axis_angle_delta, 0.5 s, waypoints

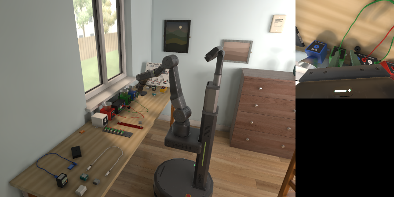R 555 -210 127, 39 -6 -92, -31 93 -19, 35. Base. Camera -174 1444 870, 32 -86 -40, -94 -35 1

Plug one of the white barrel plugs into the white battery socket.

position: -6.8 3.2 3.2; rotation: -0.55 0.16 0.82 26.2; gripper: 3.8
